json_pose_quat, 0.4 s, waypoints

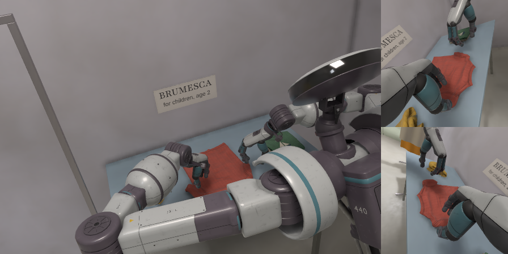R 534 -13 135, 0 0 -100, 71 70 0, 47, tips 22 25 153, 30 92 154, 6 91 154. L 558 247 131, 0 0 -100, -66 75 0, 47, tips 21 -24 153, 30 -91 154, 6 -91 155. Base. Camera -385 609 1030, 80 -30 -53, -42 -90 -13
{"right": {"position": [0.534, -0.013, 0.135], "rotation": [0.001, -0.384, -0.923, 0.001], "gripper": 0.047, "thumb": [0.022, 0.025, 0.153], "index": [0.030, 0.092, 0.154], "middle": [0.006, 0.091, 0.154]}, "left": {"position": [0.558, 0.247, 0.131], "rotation": [0.001, -0.351, 0.937, 0.002], "gripper": 0.047, "thumb": [0.021, -0.024, 0.153], "index": [0.030, -0.091, 0.154], "middle": [0.006, -0.091, 0.155]}, "base": [0.000, 0.000, 0.000]}

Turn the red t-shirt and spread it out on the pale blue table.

{"right": {"position": [0.545, -0.018, 0.135], "rotation": [0.001, -0.376, -0.927, 0.001], "gripper": 0.043, "thumb": [0.022, 0.028, 0.153], "index": [0.030, 0.091, 0.154], "middle": [0.006, 0.090, 0.154]}, "left": {"position": [0.560, 0.245, 0.131], "rotation": [0.000, -0.338, 0.941, 0.006], "gripper": 0.042, "thumb": [0.021, -0.028, 0.153], "index": [0.030, -0.090, 0.154], "middle": [0.006, -0.090, 0.154]}}
